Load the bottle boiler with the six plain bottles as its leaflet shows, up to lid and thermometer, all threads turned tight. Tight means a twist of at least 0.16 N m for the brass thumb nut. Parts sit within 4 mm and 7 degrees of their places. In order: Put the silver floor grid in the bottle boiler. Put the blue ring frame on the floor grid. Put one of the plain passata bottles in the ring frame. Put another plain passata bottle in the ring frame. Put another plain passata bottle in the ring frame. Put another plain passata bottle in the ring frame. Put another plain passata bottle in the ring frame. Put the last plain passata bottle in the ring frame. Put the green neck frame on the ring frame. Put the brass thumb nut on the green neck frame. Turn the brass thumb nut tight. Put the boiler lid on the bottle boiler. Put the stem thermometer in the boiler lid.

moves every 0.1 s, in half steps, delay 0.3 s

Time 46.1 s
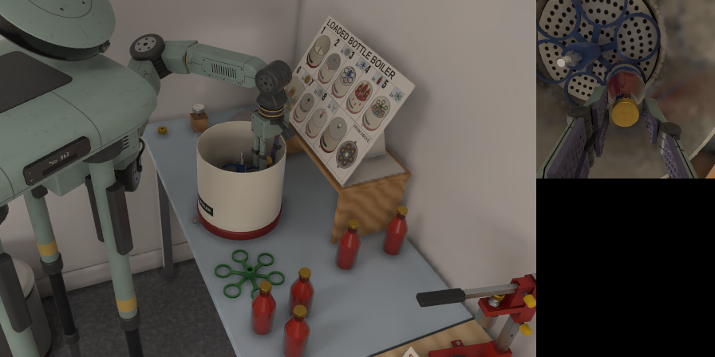C539 R513719543500600501578500562036e433670585

R519442477500496500519
R538456454500494500500
R554470433500492500500
R565484420500492500500
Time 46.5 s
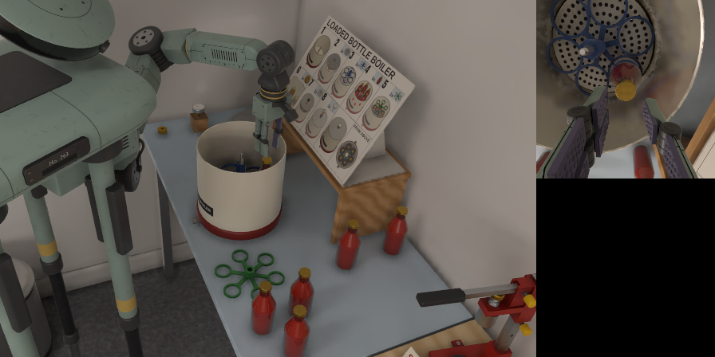C539 R513705542500600501578500563036e434664582

R567494420500492500500
R567500420500490500500e592498463
R568502417500490498500e598516462
R569508419500490498500e592514455
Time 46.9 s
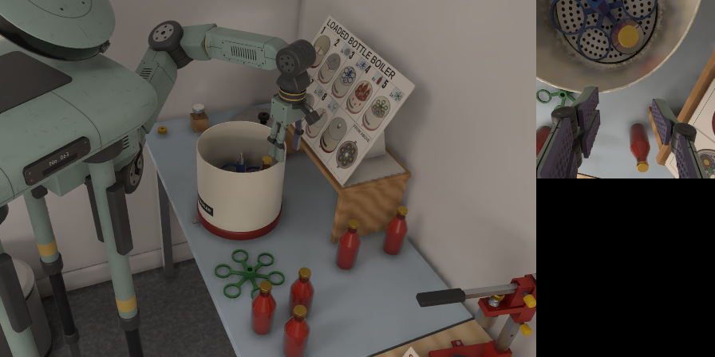C539 R525699528500600501574500567055e448657576

R570510423500490498500
R574512424500490498500
R578516431500490498500
R583526444500490498500
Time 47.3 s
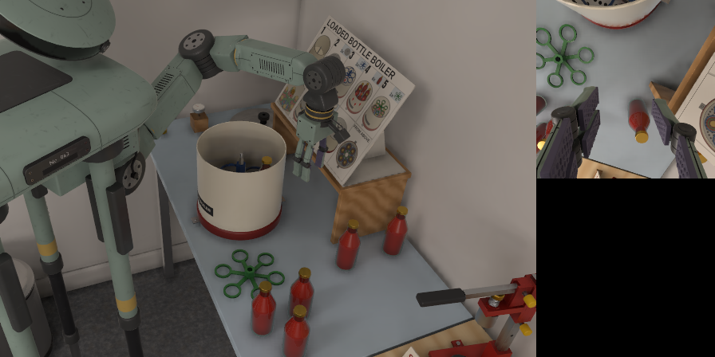C539 R538700513499600501570500572055e468657567

R585536460500492498500
R583548476500492498500
R571556489500492498500
R547550499
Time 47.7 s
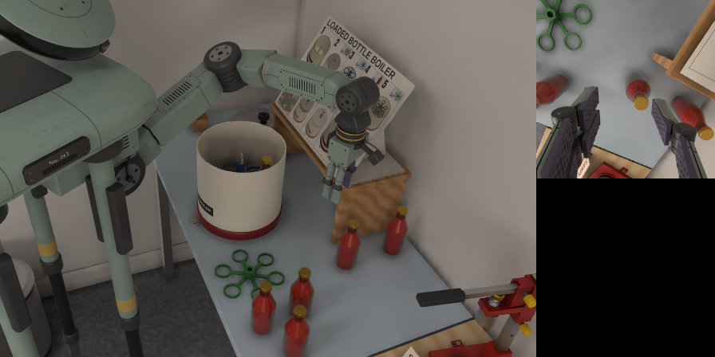C539 R556704497499600500563500577055e485658553

R523538502500498498500
R507520504
hold
hold
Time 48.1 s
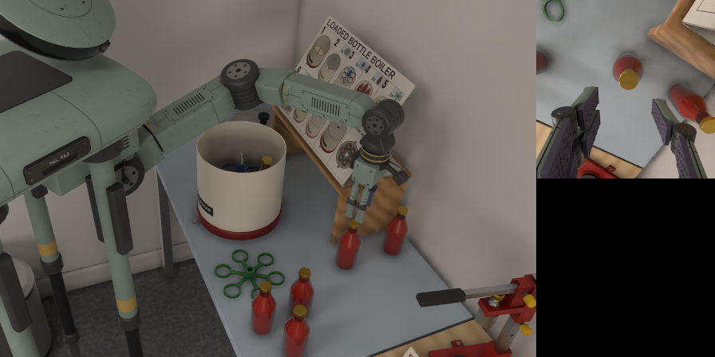C539 R569714494499600500560500580055e495664544

hold
R497508503
R493518506500500500484
R488536511
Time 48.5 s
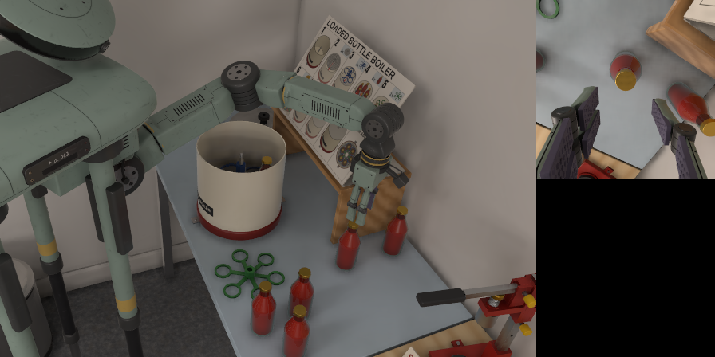C539 R569716495500600500560500580055e495666545

R484548512
R488552509
R493546504
R498536500
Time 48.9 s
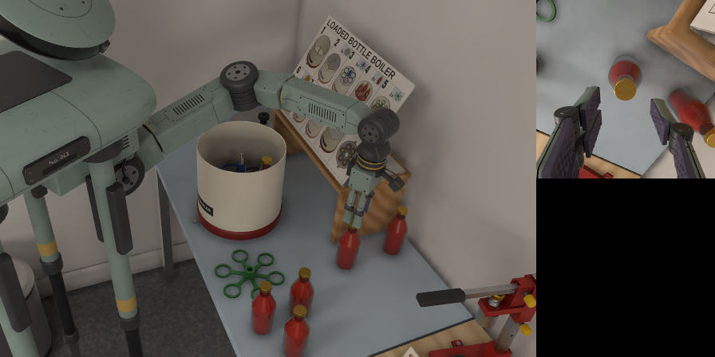C539 R568721496500600500560500580048e494667547

R500524500500500500478
R500512500
R500506500
hold
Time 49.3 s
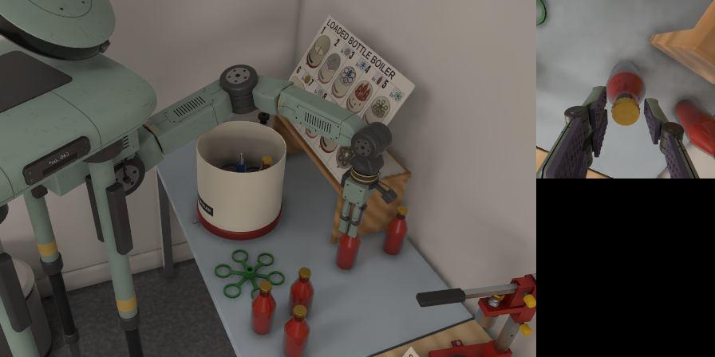C539 R566730497500600500560500580038e493671550

hold
R498486500
R496468499
R483436496500502498500
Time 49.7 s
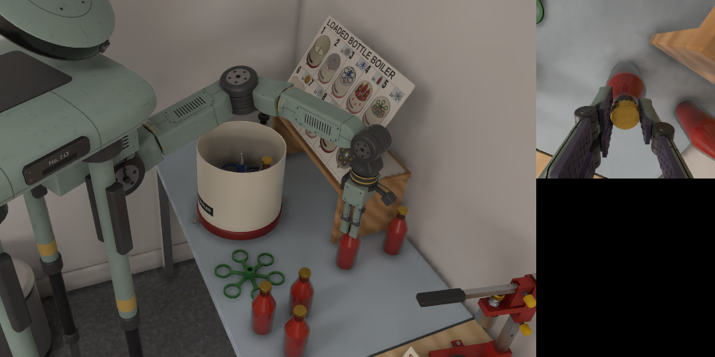C539 R566731497500600500560500580026e493672550

R468412496
R451404504500504500500
R442406514500506500500
R436410526500506500500
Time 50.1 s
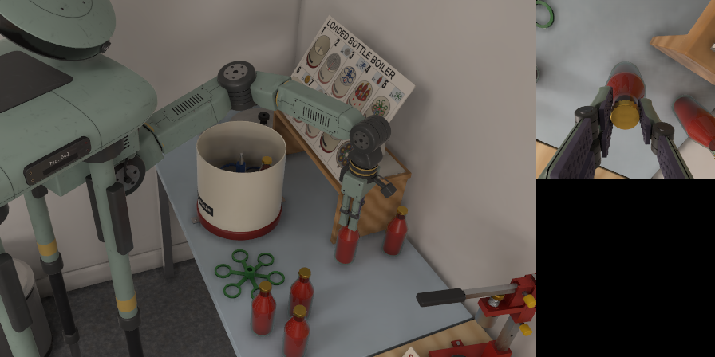C539 R564723497501600500560500580026e492669551

R438412532500506502500
R439410536500506502500
R442410541500506500500
R446412546500508500500
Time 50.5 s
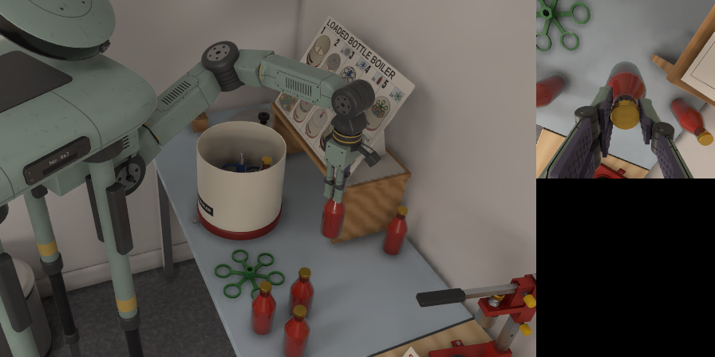C539 R553706499501600500563499578026e483659555

R446412550500508502500
R447414554500508502500
R446420559500508500500
R440430566500508500500
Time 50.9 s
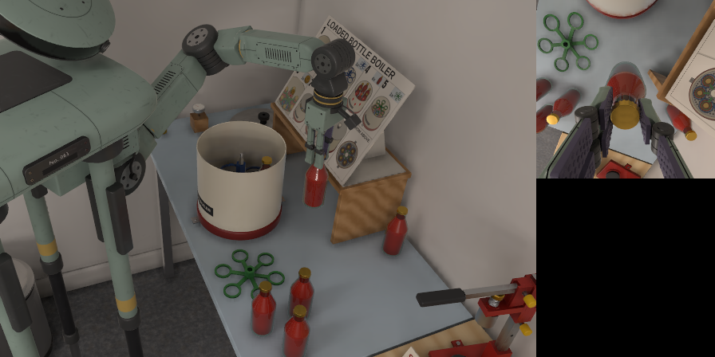C539 R539685509500600500567500574026e472651561

R435446572500508500500
R428468575500508500500
R425484578500506500500
R421496581500506502500e410514537
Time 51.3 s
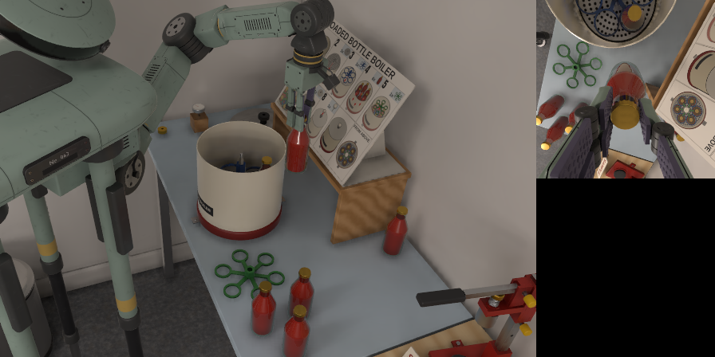C539 R527670522500600500571500570026e460646565

R421500581500506502500e400508529
R421504579500506502500e396506522
R422508577500506500500e397508515
R424512576499506502500e400514510
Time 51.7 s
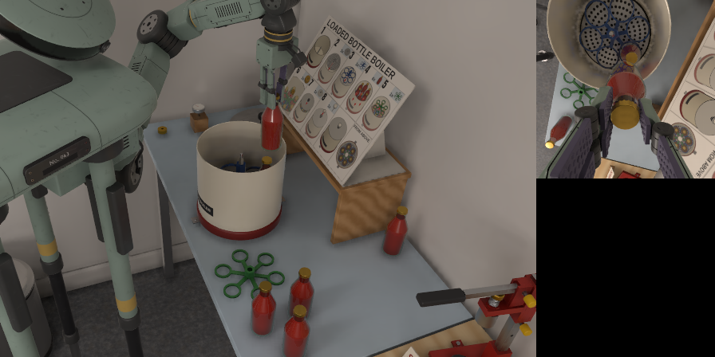C539 R511667539501600500575499566026e443649573

R431514571499504502500e413516505
R447512552500504500500e435514504
R465510533e457512502
R485504514e482504500
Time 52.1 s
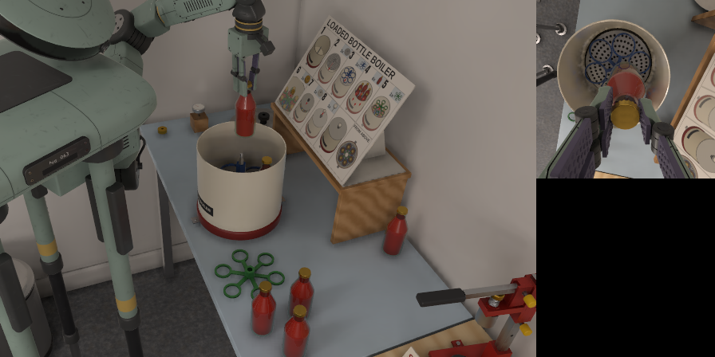C539 R495669555500600499577500563026e421651577

R497500505500500502500
hold
R500498500
R500500500
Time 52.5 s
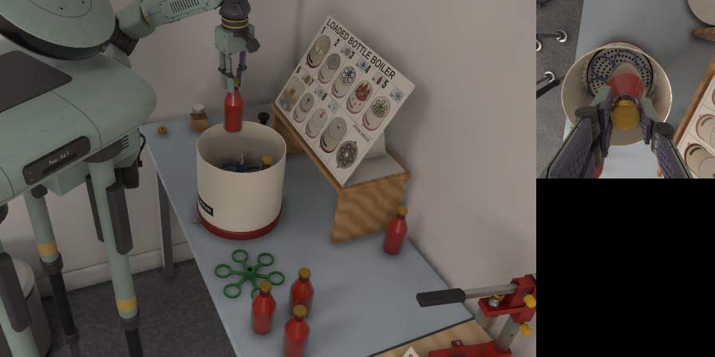C539 R489672561501600500578500562026e411654578

R500512500
R500526500
R500546500
R500564500e482530511
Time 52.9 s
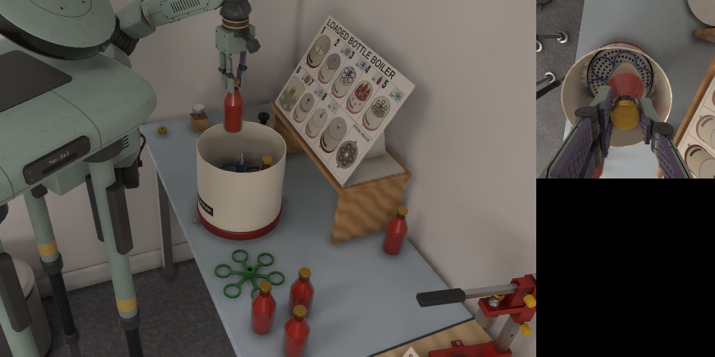C539 R489672561500600500578500562026e411654578

R498582500e471516501
R498592500e467516500
R498590500e477528508
R500586500e486536512
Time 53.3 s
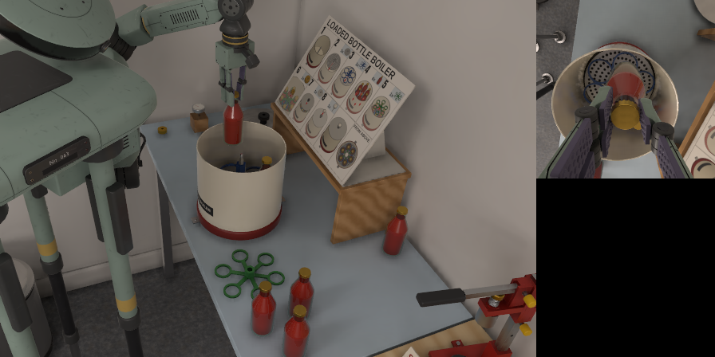C539 R489684561500600500578500562026e409658579

R500566500
R500546498
R500538498
R500540500
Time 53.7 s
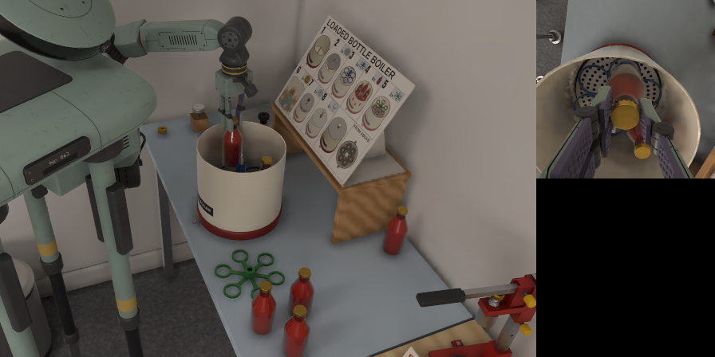C539 R489704561500600500578500562026e403664581

R500544500
R500546500
R500536500
R500522500
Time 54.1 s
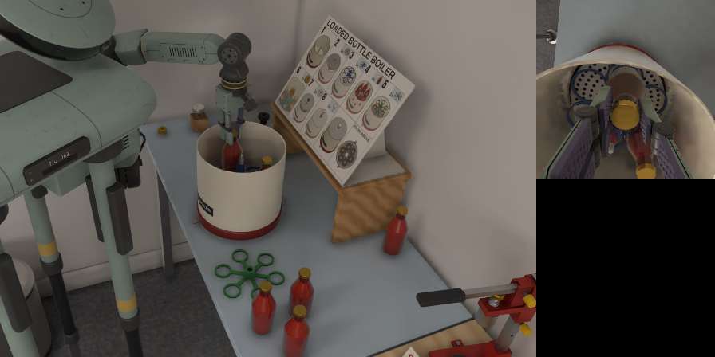C539 R489713561500600500578500562026e402669582

R498510500
hold
R500500500
hold
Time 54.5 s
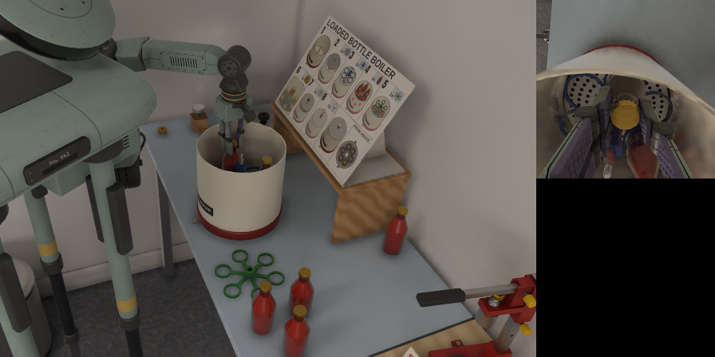C539 R489720561500600500578500562026e402672583

R500498500
hold
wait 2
R500500500500500500510
R500500500500500500507
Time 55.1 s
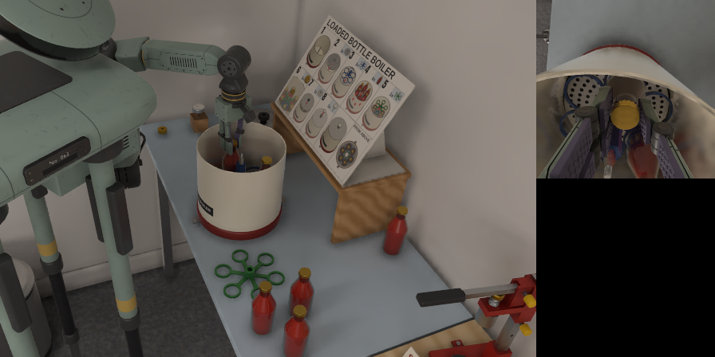C539 R489720561500600500578500562026e402673583

hold
hold
R500500500500500500503
R500488500
R500474500
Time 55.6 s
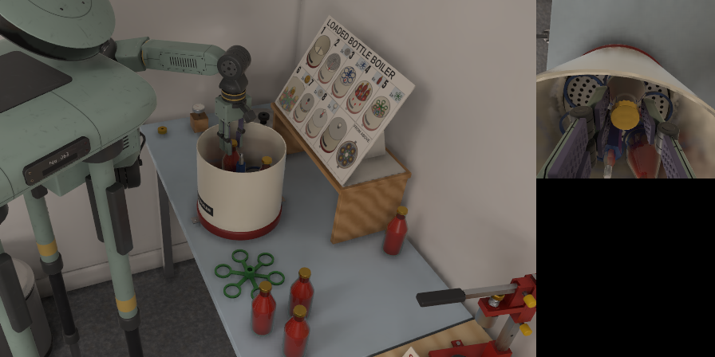C539 R489720561500600500578500562032e402673583

R500450498
R500430498
R504428491500502500500
R511442477500506500519
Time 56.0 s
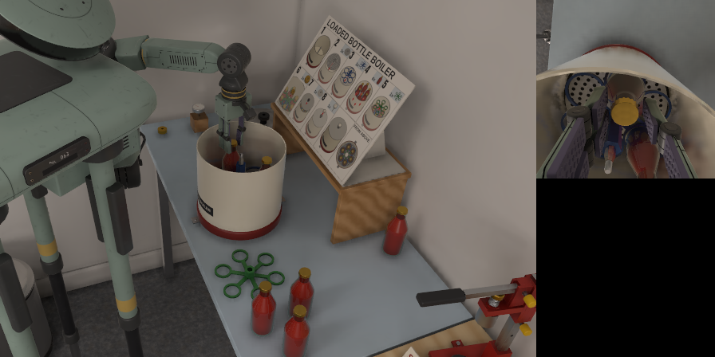C539 R489718561500600500578500562036e402671583

R522456449500512500500
R534470422500516500500
R540482404500518500500
R543492397500518500500
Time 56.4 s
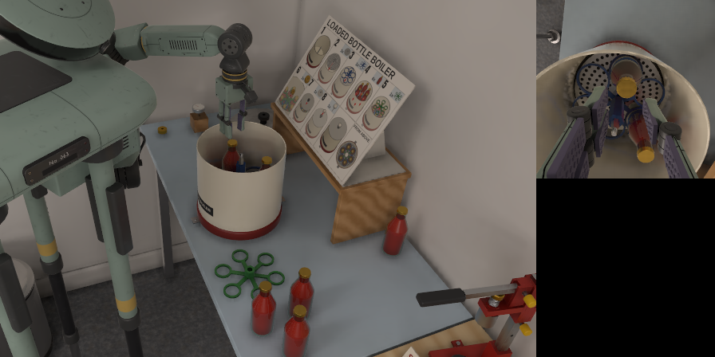C539 R489704559500600500580500561036e404665581

R543498397498520500500
R543502399498520500500e595486491
R545502398498522500500e610504494
R543504401500522500500e608502486
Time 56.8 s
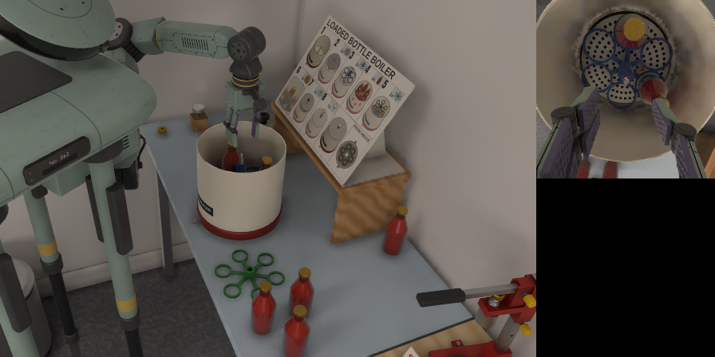C539 R497699540500600501586499550055e419658580

R543506401500522498500e608504478
R543510399500522498500e615516472
R543512399498522500500e610512463
R543514401498522500500e599498451
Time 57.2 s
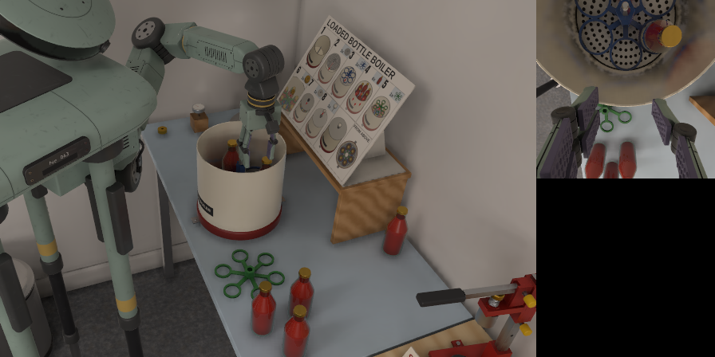C539 R506700519500600500593500536055e440656578

R542512401500522498500e589494445
R543512399500522498500e601520440
R543514401498520499500e600530436
R543518399498520500500e589520428
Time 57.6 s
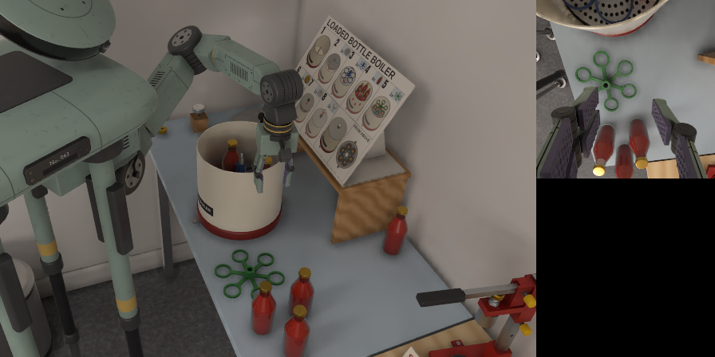C539 R516702498499600500598501521055e464657569

R542520401500520498500
R542522403500520498500
R542530409498518499500
R537540417498516499500
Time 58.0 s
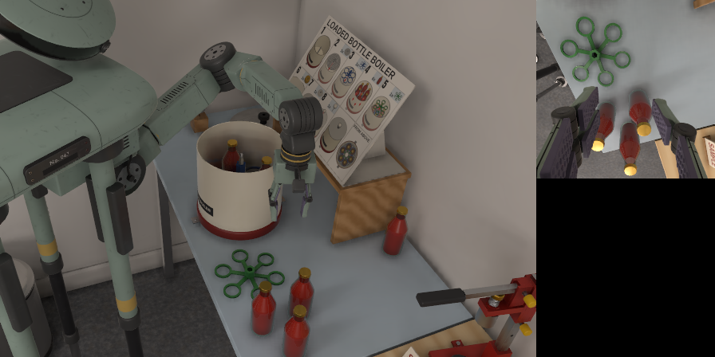C539 R525705476499600500600501505055e484660555

R525540442500512498500
R517534467500508498500
R508520490
hold
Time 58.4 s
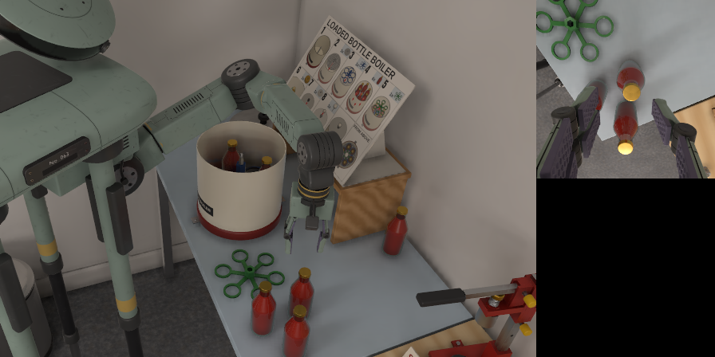C539 R533711457499600500600501492055e497662538

hold
R500500500
R500502500
R499508504
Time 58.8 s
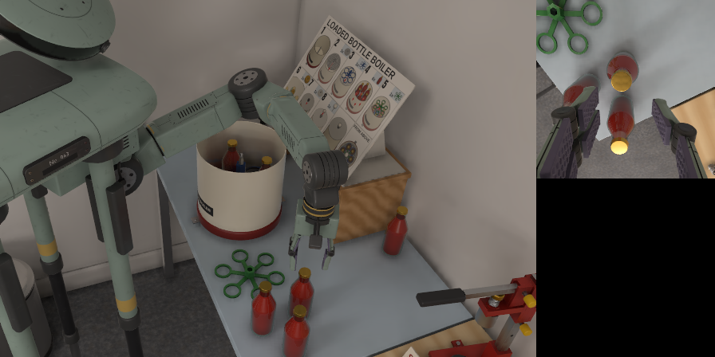C539 R535716452500600500599500488055e500665535

R498516509500500500483
R498530515
R496544517
R498552515
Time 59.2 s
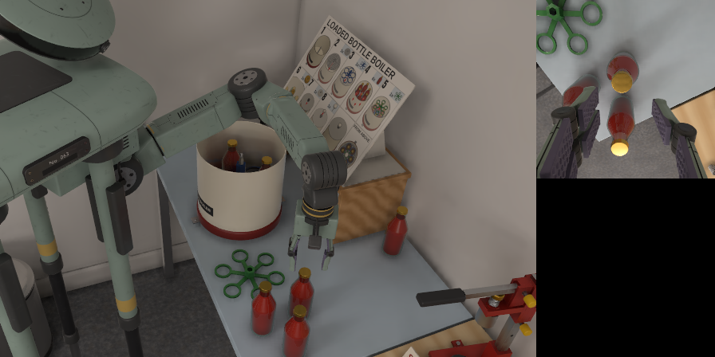C539 R535717453500600500599500488055e500665535

R498550509
R499538504
R500526500500500500479
R500514500
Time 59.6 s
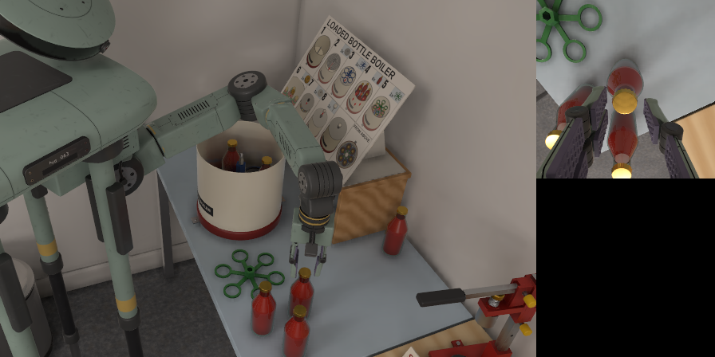C539 R534727456500600500599500488038e500669539

R500506500
R500502500
hold
hold
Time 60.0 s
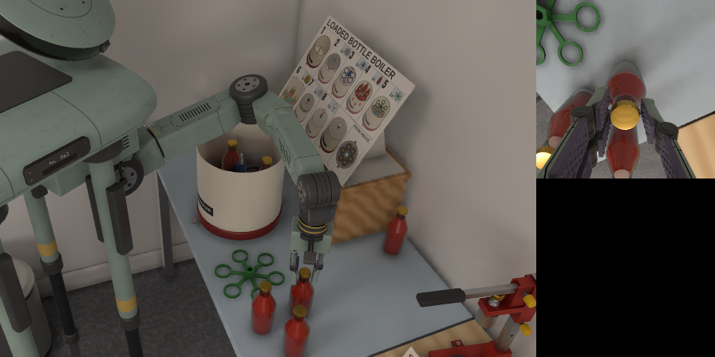C539 R534732456500600500599500488028e500672539

R500486502
R497468505
R492438518500498500500
R484414535
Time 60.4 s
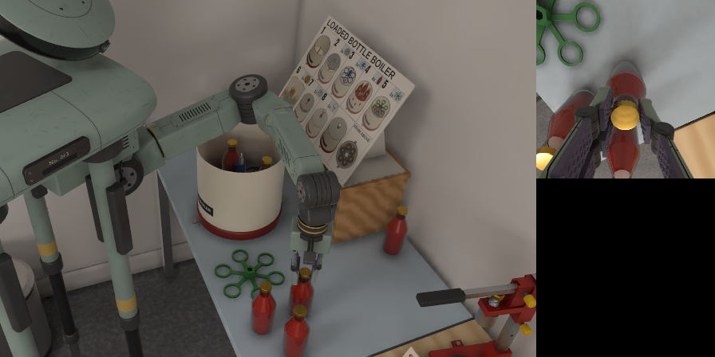C539 R534732456500600500599500488026e500672540

R478406551500498500500
R474412560500496500500
R473418566500496500500
R470418569500496500500
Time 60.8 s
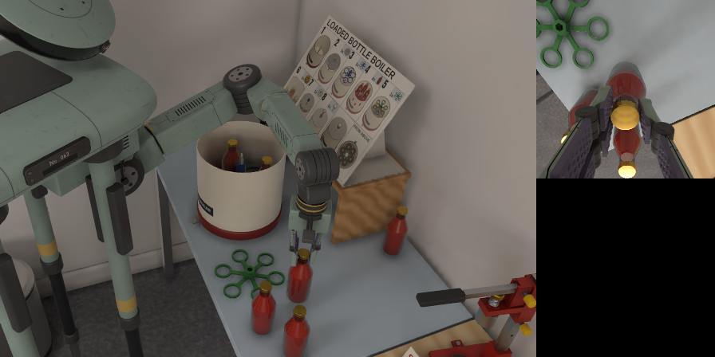C539 R532718461500600500599500489026e497666542

R468418572500496500500
R468420572500496500500
R471420573500496500500
R469420574502496500500
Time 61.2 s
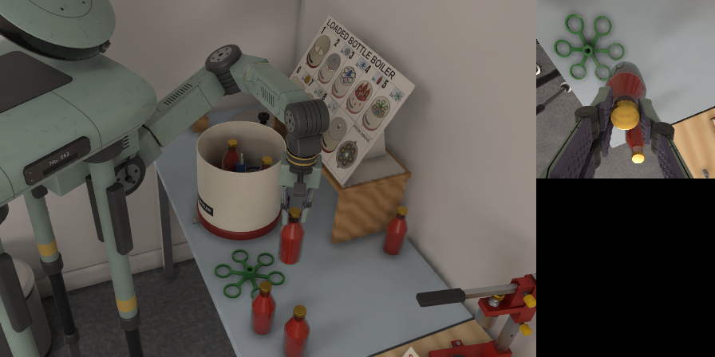C539 R526700475500600499600500492026e486659552

R469422574502496500500
R467424576500496500500
R466428580500494502500
R465436583
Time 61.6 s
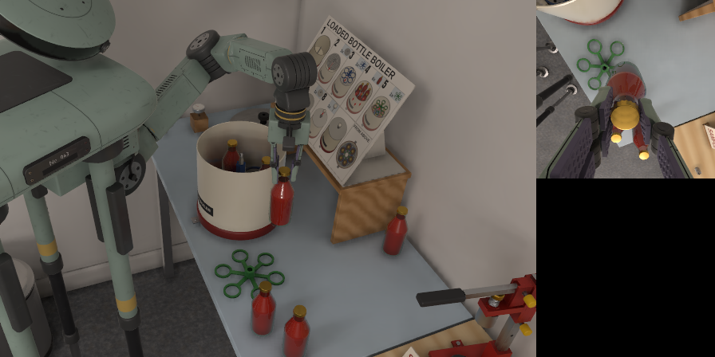C539 R519684491500600500600500495026e474655561

R460448590500496500500e421486532
R458466597500496500500e399480535
R459490594500496500500e401492533
R463510585500496500500e415508531
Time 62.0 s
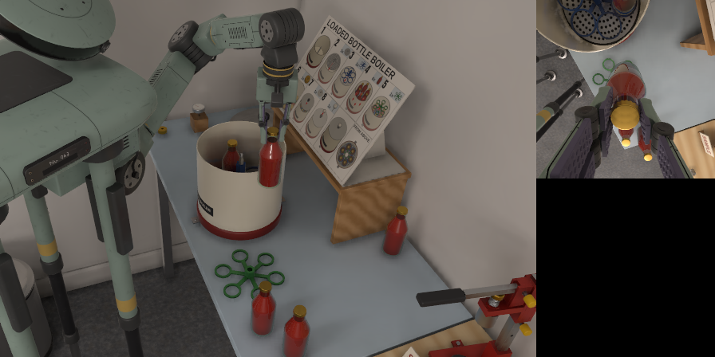C539 R512670507500600500600500498026e462652567

R475520564e443520526
R485518539e469518518
R494512516
hold
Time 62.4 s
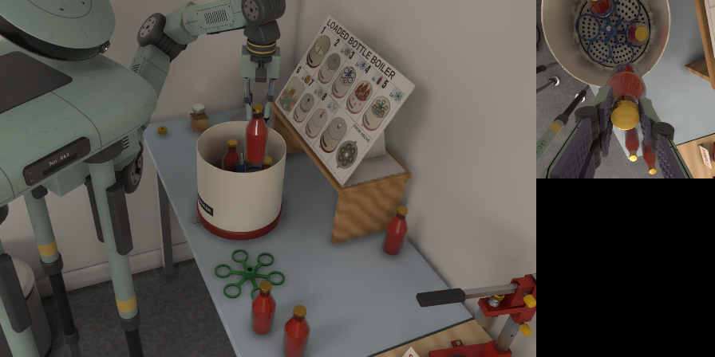C539 R503669527500600499600500501026e442651575

hold
hold
R500510500
R500528500
R500550500502500500500
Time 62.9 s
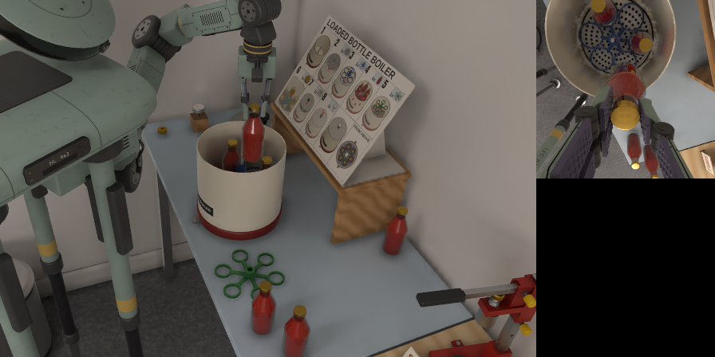C539 R502672530500600499600500501026e438654577

R500566498e489524513
R500580498e471510509
R500590500e472516511
R498592500e483528514
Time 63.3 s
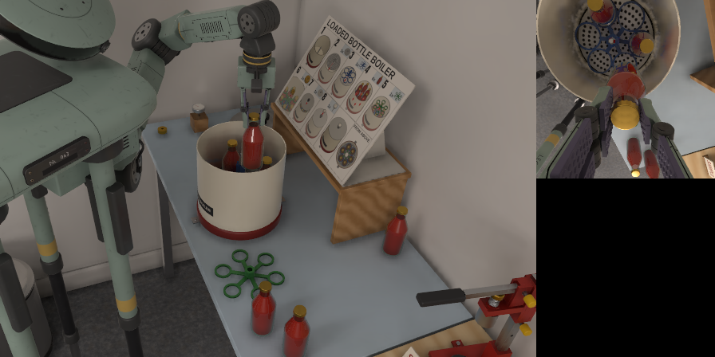C539 R502680530501600501600499501026e438657579

R498584500e492538516
R498566500e497530511
R500548500
R500538500
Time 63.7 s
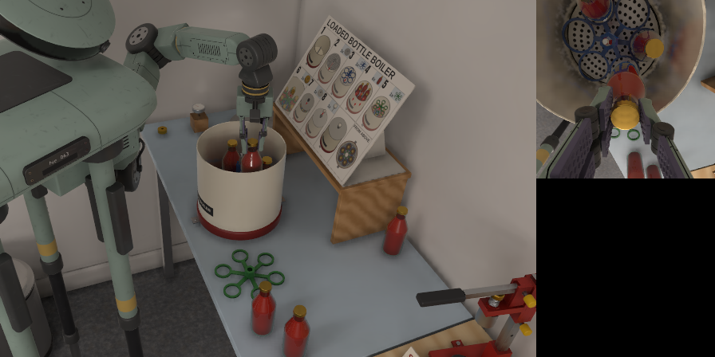C539 R502699530501600501600499501026e433662582

R500540500
R500544498
R500546500
R498538500
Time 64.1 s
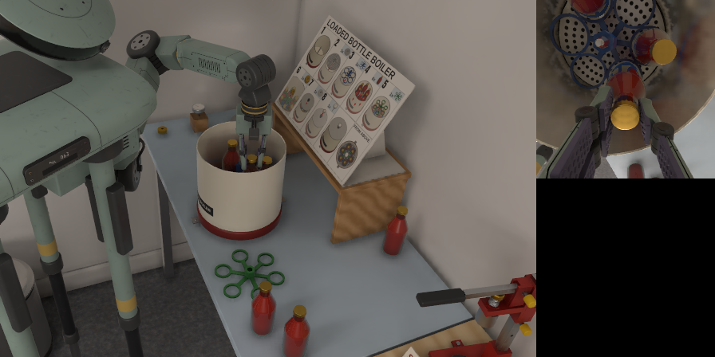C539 R502710530500600500600500501026e432667584

R500522500
R500508500
hold
hold
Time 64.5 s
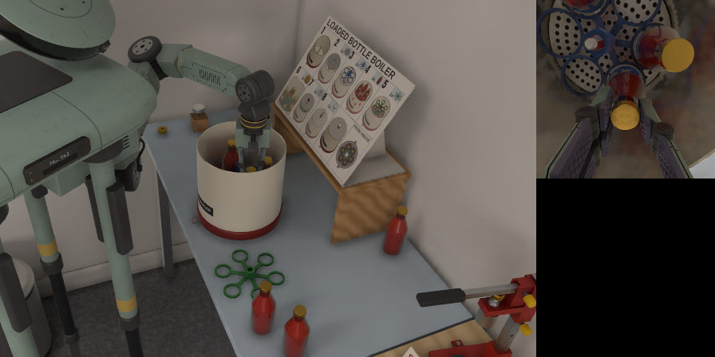C539 R502719530501600500600499501026e432672585

R500502500500500500510
R500502500500500500507
hold
hold
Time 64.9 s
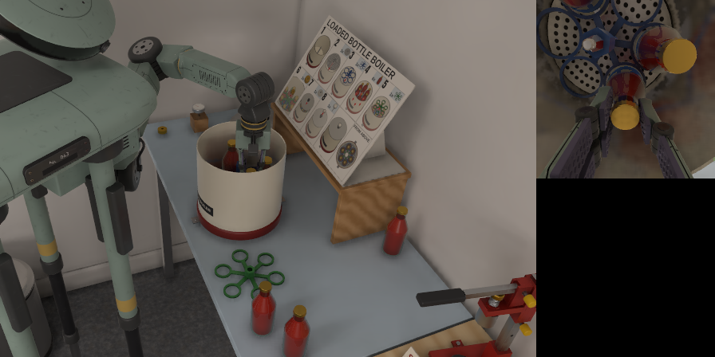C539 R502720530500600500600500501026e432673585

R500490500500500500503
R500476500
R500452500
R500430500
